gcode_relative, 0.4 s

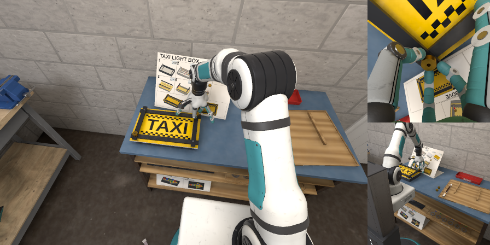R 610 215 88, 0 0 -100, 99 -14 0, 28, tips 0 -21 145, 93 -30 144, 14 18 146, -12 18 146, -90 -29 145. Base. Head 8 53. Camera 16 199 796, 59 8 -80, 14 -99 0

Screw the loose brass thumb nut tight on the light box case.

G91 G1 X0.0 Y0.0 Z0.0 A0.0 B0.1 C41.8 S30.0
M100 (thumb) 0.0 -1.3 1.5
M100 (index) 13.3 -4.5 -9.2
M100 (middle) -0.2 0.9 1.0
M100 (ring) -1.2 0.0 1.7
M100 (little) -15.5 -5.8 -9.0
